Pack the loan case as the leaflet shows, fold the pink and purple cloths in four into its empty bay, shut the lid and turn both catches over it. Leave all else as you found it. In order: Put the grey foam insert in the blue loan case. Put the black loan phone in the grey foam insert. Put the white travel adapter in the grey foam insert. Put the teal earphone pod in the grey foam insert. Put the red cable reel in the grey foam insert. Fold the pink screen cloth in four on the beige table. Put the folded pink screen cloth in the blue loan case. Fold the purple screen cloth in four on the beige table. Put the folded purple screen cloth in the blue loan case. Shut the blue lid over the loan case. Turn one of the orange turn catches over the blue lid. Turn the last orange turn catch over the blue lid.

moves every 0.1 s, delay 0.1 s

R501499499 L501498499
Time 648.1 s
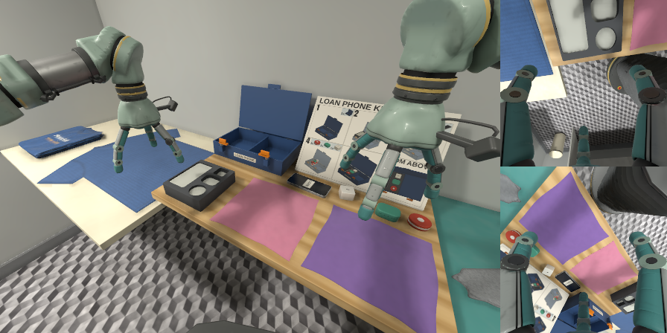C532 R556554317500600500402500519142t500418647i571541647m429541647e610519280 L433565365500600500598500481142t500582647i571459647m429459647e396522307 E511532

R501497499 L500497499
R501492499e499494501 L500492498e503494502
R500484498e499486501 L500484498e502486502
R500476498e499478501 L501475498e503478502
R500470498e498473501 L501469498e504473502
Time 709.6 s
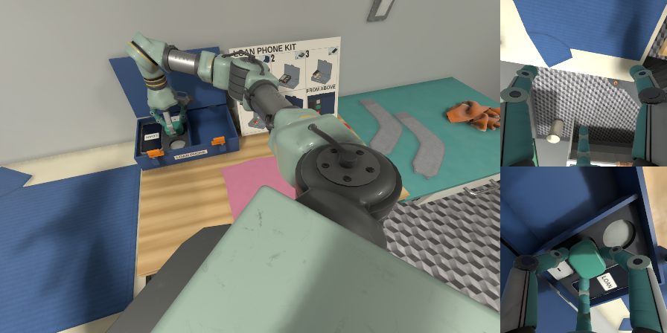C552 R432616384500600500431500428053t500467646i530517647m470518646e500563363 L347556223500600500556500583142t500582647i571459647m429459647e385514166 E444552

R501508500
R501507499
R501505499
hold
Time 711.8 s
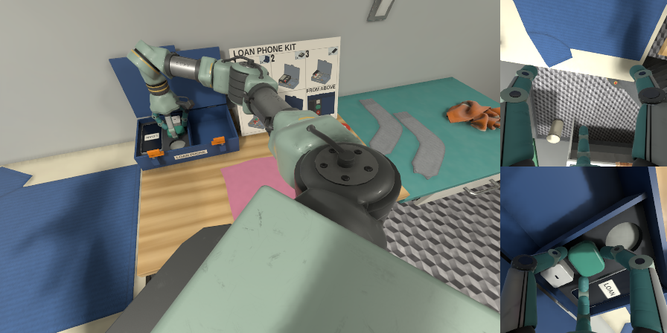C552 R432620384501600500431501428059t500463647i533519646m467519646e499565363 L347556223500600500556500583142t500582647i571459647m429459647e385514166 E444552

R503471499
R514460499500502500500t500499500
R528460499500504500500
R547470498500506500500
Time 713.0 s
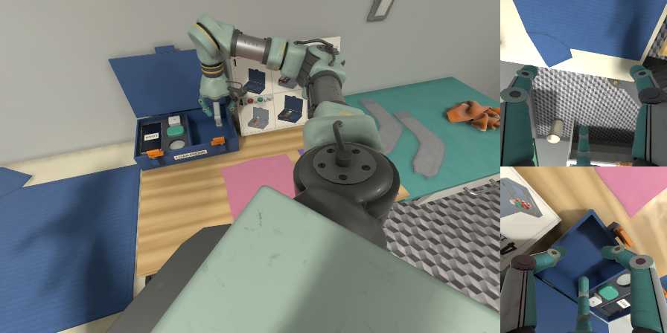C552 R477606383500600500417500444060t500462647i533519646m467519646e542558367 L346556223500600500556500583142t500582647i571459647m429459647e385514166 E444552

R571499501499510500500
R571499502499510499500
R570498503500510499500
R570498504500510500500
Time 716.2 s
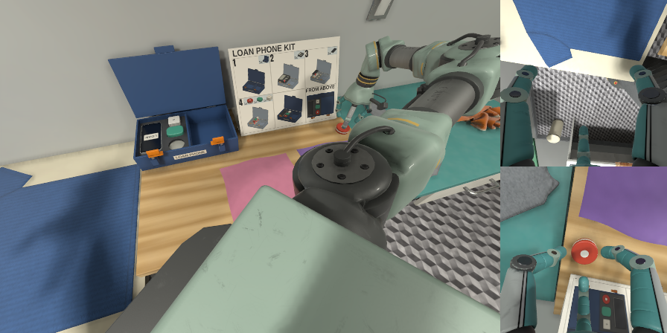C552 R593623401500600500400500500060t500462647i533519646m467519646e598543334 L346556223500600500556500583142t500582647i571459647m429459647e384514167 E444552

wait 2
R500507499 Lt500492500i493504500m507504500
R499516499 Lt500491502i495503502m505503502
R499522499 Lt500484504i479512505m521512505
R499521499501501501500 Lt500498499i497502499m503502499
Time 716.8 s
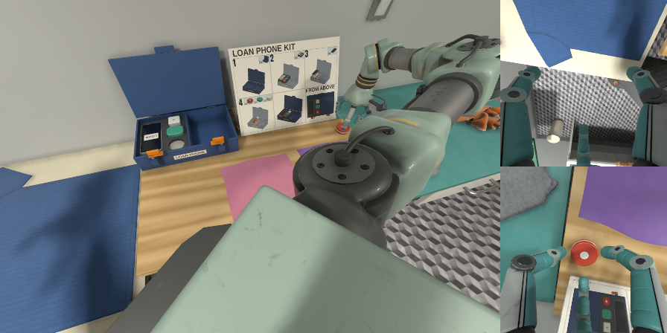C552 R593625401500600500400500500060t500462647i533519646m467519646e597544334 L346556223500600500556500583136t500576647i566462647m434462647e384514167 E444552

R500514499 Li500500498m500500498
Lt500504497i505497496m495497496
Lt500499499i502499498m498499498
Lt500487502i483510502m517510502
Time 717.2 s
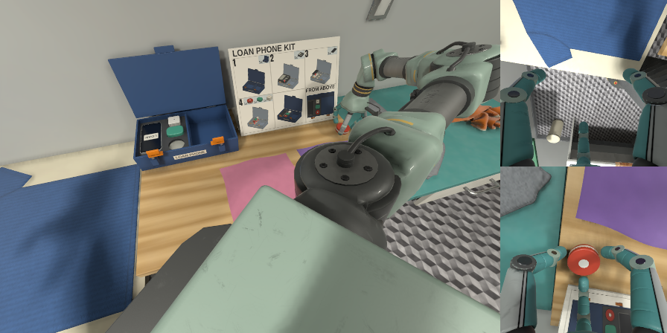C552 R593631401499600500400499501060t500462647i533519646m467519646e597546335 L346556223500600500556500583128t500573647i562464647m438464647e384514167 E444552

Lt500498500i499500500m501500500
hold
hold
Li504498499m496498499
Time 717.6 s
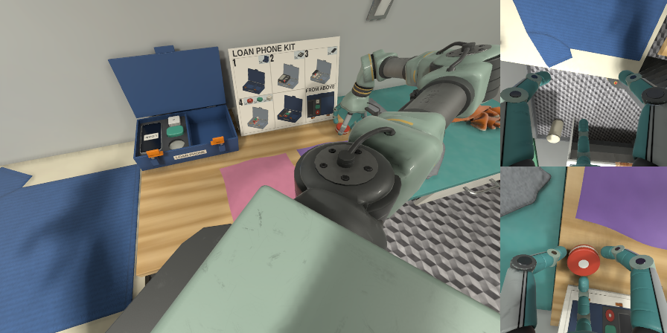C552 R593631401499600500400499501060t500462647i533519646m467519646e597546335 L346556223500600500556500583117t500568647i557467648m443467648e384514167 E444552

L501498497t500501500
hold
hold
hold
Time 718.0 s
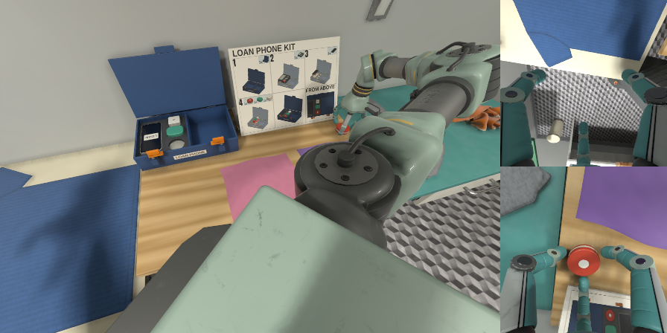C552 R593631401499600500400499501060t500462647i533519646m467519646e597546335 L346555223500600500556500583124t500571647i561465647m440465647e384514166 E444552

hold
Rt500506500i496498500m504498500
hold
Ri496498500
Rt500506499i496498500m504498500
Ri496498500m503498500
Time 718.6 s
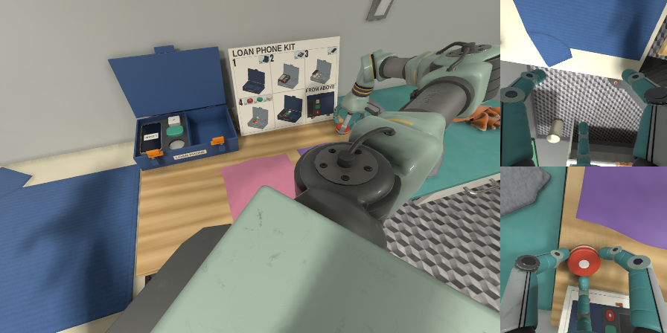C552 R593631401499600500400499501052t500467647i530517646m470517646e597546335 L346555223500600500556500583124t500571647i561465647m439465647e384514166 E444552

Rt500503500i496497500m503498500
Rt500502499i497498499
Rt500505498i493495498m507496498
Rt500507498i492495497m508495497
hold
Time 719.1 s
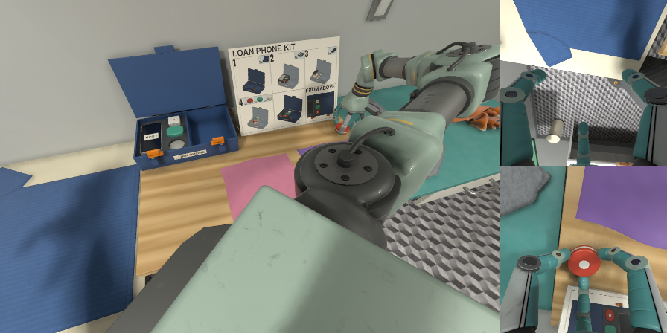C552 R593631401499600500400499501048t500469646i528517647m472517647e597546335 L346555223500600500556500583124t500571647i561465647m439465647e384514166 E444552

R500491499
R500477499e503494495
R500460498e505488493
R500446498
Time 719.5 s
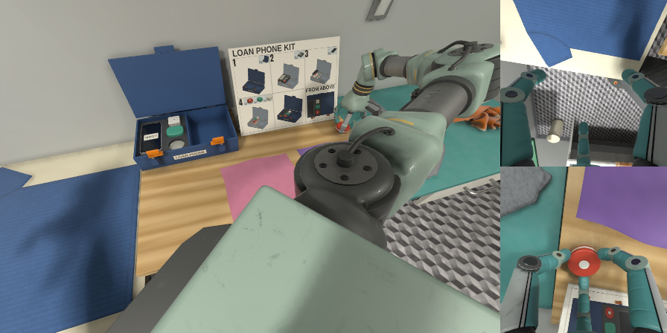C552 R593629401500600500400500501047t500470647i528516646m472516646e597545334 L346555223500600500556500583124t500571647i561465647m439465647e384514166 E444552

R495439497500499500500
R485439495500496500500
R469451492500491500500
R453469489500487500500
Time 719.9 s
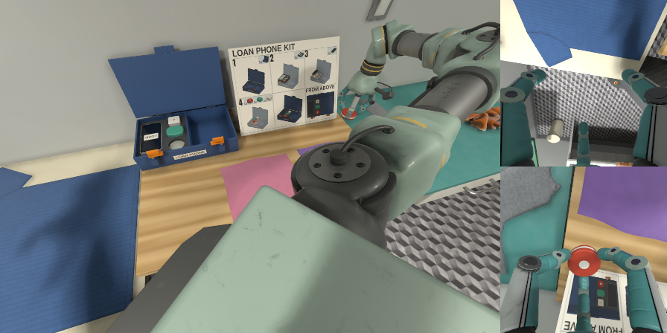C552 R591611400500600500400500500047t500470647i528516646m472516646e599538331 L346555223500600500556500583124t500571647i561465647m439465647e384514166 E444552

R441485487500484500500e497496503
R436494486500482500500
R434498486500481500500
R434498485500481500500
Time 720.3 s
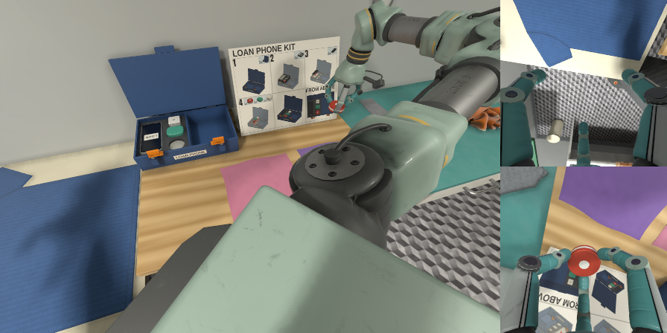C552 R574603397500600500402500483047t500470647i528516646m472516646e598534331 L346555223500600500556500583124t500571647i561465647m439465647e384514167 E444552

R434499484500482501500
R434499484500482501500
R434499485500482501500
R434498485500482500500
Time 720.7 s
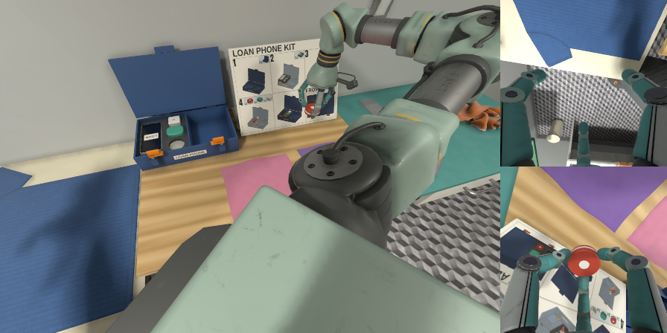C552 R551603392500600500408500462047t500470647i528516646m472516646e594535336 L346555223500600500556500583124t500571647i561465647m439465647e385514166 E444552

R434498485500482500500
R434498485500482500500
R434499485500481500500
R434499485500481500500
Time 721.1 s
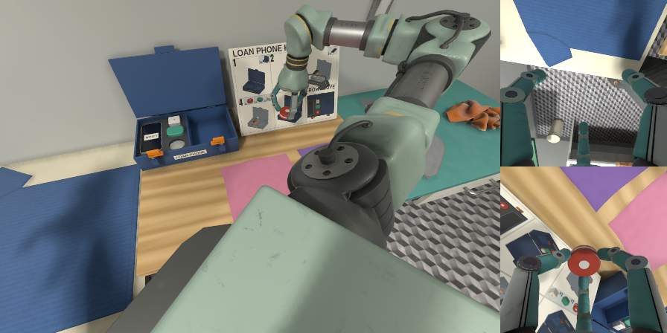C552 R529603387500600500418500443047t500470647i528516646m472516646e586539346 L346555223500600500556500583124t500571647i561465647m439465647e385513166 E444552

R435499485500481501500
R435498484500482501500
R435498484500482501500e446534529
R434498484500482500500e439530527
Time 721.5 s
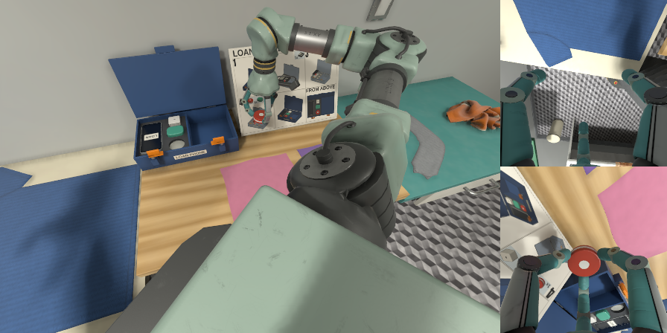C552 R507603383500600500433500426047t500470647i528516646m472516646e572549356 L346555223500600500556500583124t500571647i561465647m439465647e385513166 E444552

R434498485500482500500
R434498485500482500500
R434499485500482500500
R434499485500482500500
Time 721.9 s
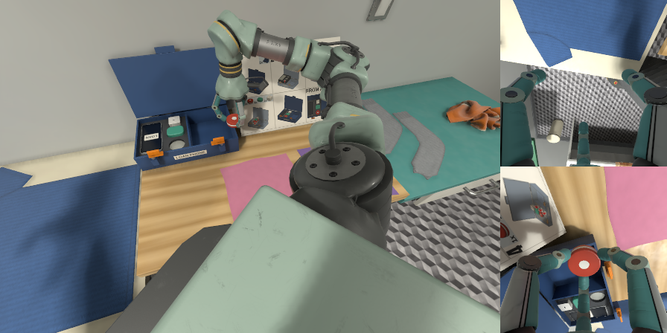C552 R484603378500600500450500413047t500470647i528516646m472516646e552559364 L346556223500600500556500583124t500571647i561465647m439465647e385514166 E444552

R434499485500481500500
R435498484500481500500e433498505
R435499485501481501500e435495501
R435500485501482501500e435494497
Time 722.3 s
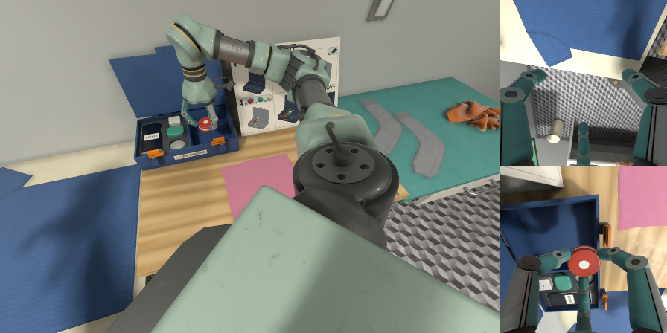C552 R462603373501600499470500405047t500470647i528516646m472516646e530561368 L347556223500600500556500583124t500571647i561465647m439465647e385513166 E444552

R441507487501484501500
R452520488500487500500
R468530492500491500500
R483533495
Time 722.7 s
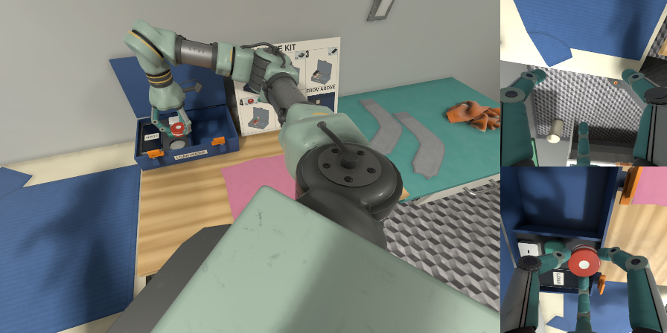C552 R441606369500600500489500401047t500470647i528516646m472516646e511560366 L347556223500600500556500583124t500571647i561465647m439465647e386514166 E444552

R494526498
R500515499500499501500
hold
hold
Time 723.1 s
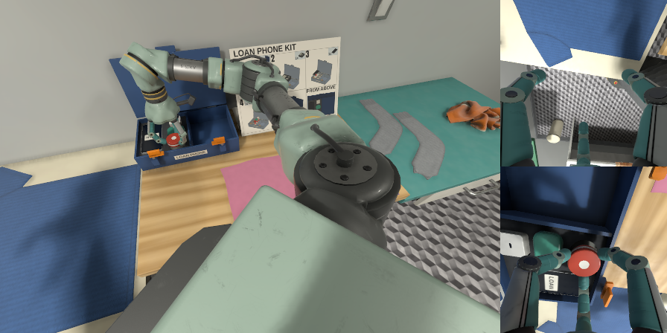C552 R437616368501600500494500400047t500470647i528516646m472516646e507566365 L347556223500600500556500583124t500571647i561465647m439465647e386514166 E444552

hold
R502502500 Lt500495500i497502500m503502500
R502505501 Lt500487500i490506500m510506500
R502507501500500499500 Li490506500m510506500
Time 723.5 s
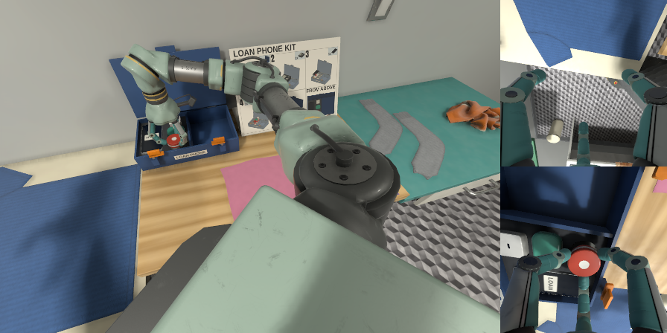C552 R437616368500600500494500400047t500470647i528516646m472516646e507566365 L347556223500600500556500583123t500570647i560465647m440465647e386514166 E444552

R502507501 Lt500491500i491505500m509505500
R501506500 Lt500496500i496502500m504502500
R501506499 Lt500504500i495503500m505503500
Lt500490500i479512498m521512498
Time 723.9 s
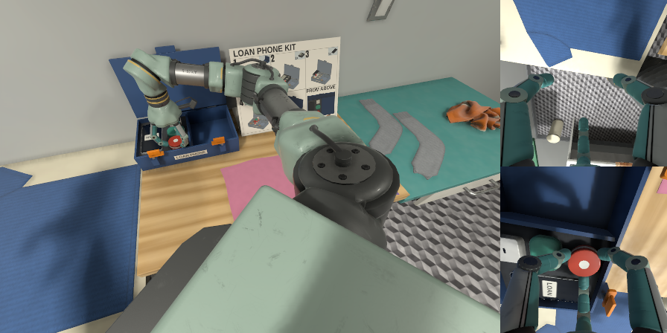C552 R437619368501600500494500400047t500470647i528516646m472516646e507567365 L347556223500600500556500583099t500557647i550471647m450471647e385514166 E444552

R501501499 Lt500499500i499500500m501500500
Lt500491500i493504500m507504500
Lt500503499i510494500m490494500
Lt500502500
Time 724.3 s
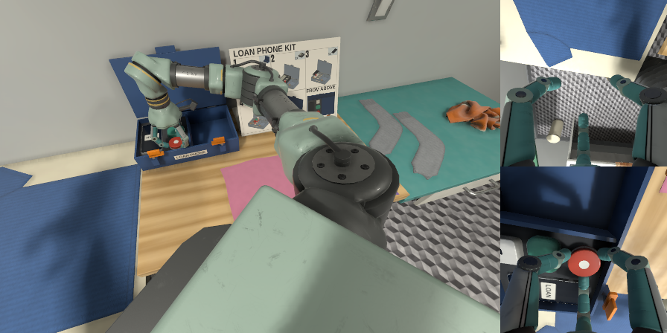C552 R437620368501600500494500400047t500470647i528516646m472516646e507568364 L347556223500600500556500583084t500554647i542476647m458476647e385514166 E444552

hold
hold
hold
R502499500 L502499500
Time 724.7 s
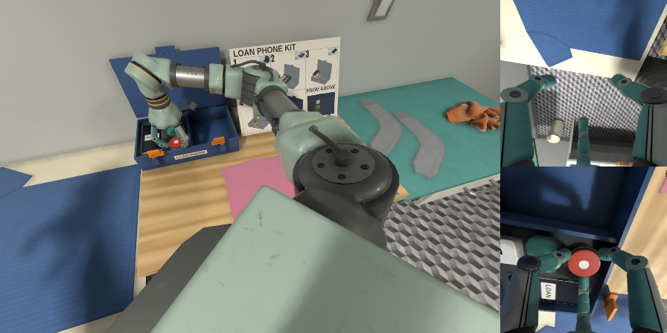C552 R437620368501600500494500400047t500470647i528516646m472516646e507568364 L347556223500600500556500583095t500556647i548472646m452472646e385514166 E444552

Rm506495498
hold
hold
Rt500505498i494497498m505496498 Lt500496499i496503500m504503500
Rt500502500i498499500m502499500 Lt500488499i489507500m511507500
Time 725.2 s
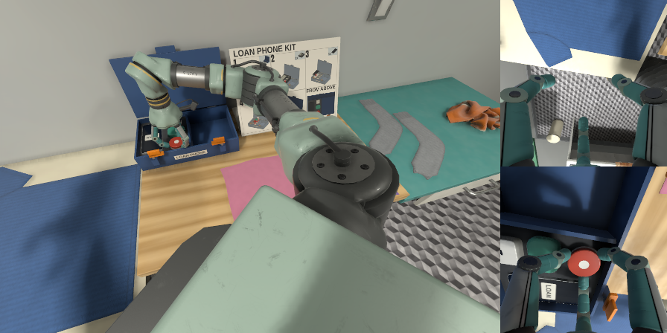C552 R437620368501600500494500400047t500470647i528516646m472516646e507568365 L347556223500600500556500583095t500556647i548472646m452472646e385514166 E444552

Rt500499500i501500500m500501500 Lt500488500
Rt500498500i502501500m498501500 Lt500488500i489506500m511506500
Rt500497500i503502500m498501500 Lt500489500i490506500m510506500
Rm498501500 Lt500488500i490506500m510506500
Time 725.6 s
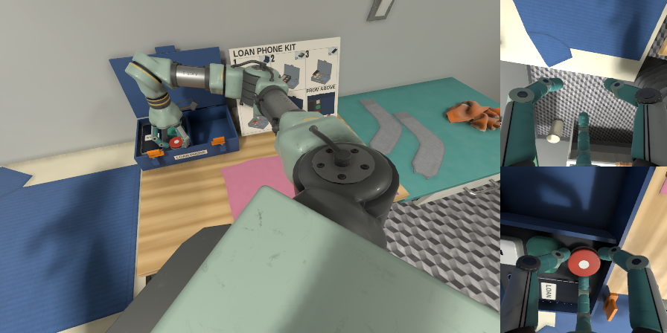C552 R437620368501600500494500400050t500468647i529516647m471517646e507568365 L347556223500600500556500583068t500542646i537479646m464479646e385514166 E444552

Lt500488500i490506500m510506500
Lt500488500i490506500m510506500
Rt500497500i503502500 Lt500495500i496502500m504502500
Ri503503500 Lt500491497i489506496m511506496
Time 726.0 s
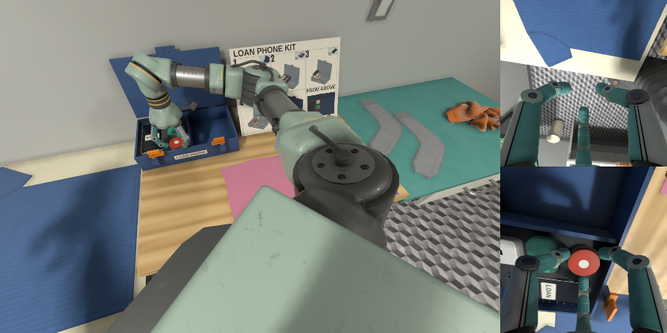C552 R437620368501600500494500400051t500468647i529516646m470517646e507568365 L347556223500600500556500583040t500527646i525486646m475486646e385514166 E444552

Lt500497500i498501500m502501500
Rt500496501 Li497502501m503502501
Ri503504501 Lt500496499i494503498m506503498
Lt500481492i476514487m524514487
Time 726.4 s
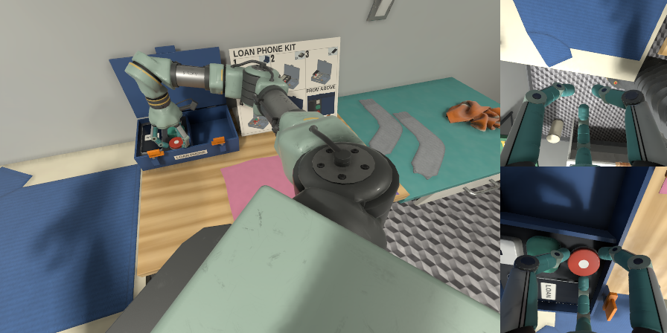C552 R437620368501600500494500400052t500468646i530516646m470517646e507568365 L347556223500600500556500583031t500523646i521488646m479488646e385514166 E444552

Lt500495499i494503498m506503498
Rt500495501i503504501m499501500 Lt500490496i488507494m512507494
R501497500i503505501 L503499501500499500500t500512505i513492507m487492507
R501487500 L510505506500492500500
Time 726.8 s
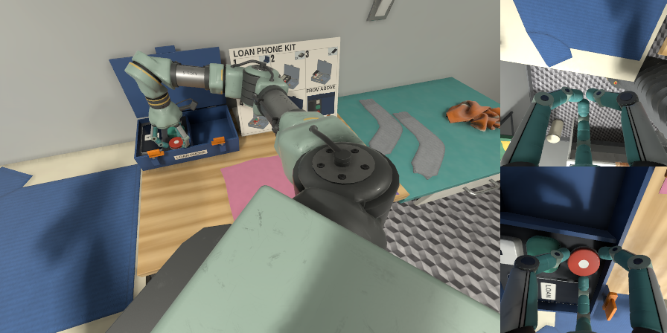C552 R437620368501600500494500400052t500467646i530517646m469517646e507568365 L347556223500600500556500583003t500512642i507496640m493496640e385514166 E444552

R501474498i503505501 L519512513500483500500
R501462489500497501500m501499500 L529521521500473500500
R500459477500493501500t500498500i499498500m502499500 L536526527500466499500
R499469459499488501500t500501499i498497499m501499500 L541530530500462499500
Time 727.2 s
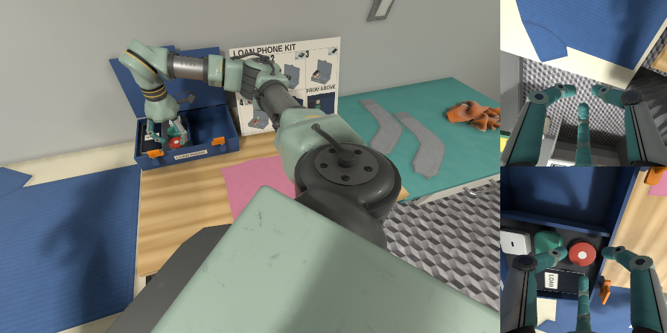C552 R437612367501600500496500400059t500463647i533521647m469518646e507564365 L353561228500600500537500593028t500523646i519489646m481489646e384516166 E444552

R498482446499484501500 L542531532500459499500
R498493436499481501500t500502500i498498500 L543532532500459499500
R498498433498480501500t500501500i499499500 L543532532500458499500
R499499433498480501500 L543532532500458499500
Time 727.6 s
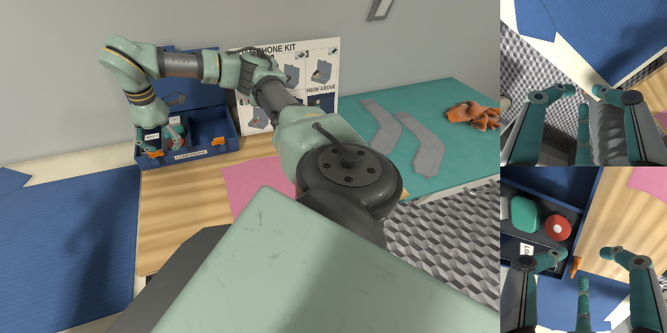C552 R436606349499600499514499401055t500464647i531518647m470517646e504561365 L367572239501600500492501600029t500523646i520489646m481489646e380524170 E444552

R498499433498480502500e475511491 L543531532500458499500
R499499436498481502500e472510489 L542531532501458498500
R498499440498482502500e470511487 L543532532501459498500
R499498450498485501500 L542532532501459499500
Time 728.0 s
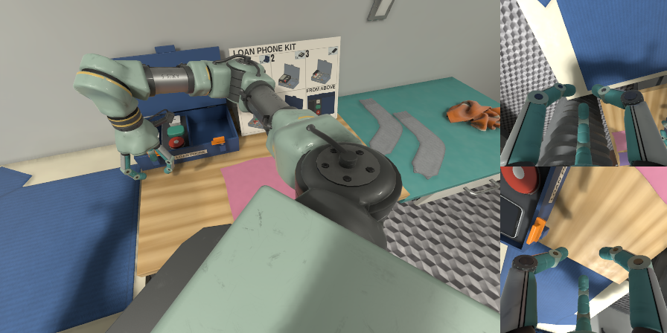C552 R435606327498600497537498407054t500465647i530518647m470517646e497563362 L381582250503600500446501584029t500523646i520489646m480489646e377533179 E444552

R499499461499489501500 L543532532501458499500
R500499476499493500500 L543532532501458499500
L543531532501458498500
L541530531501460499500
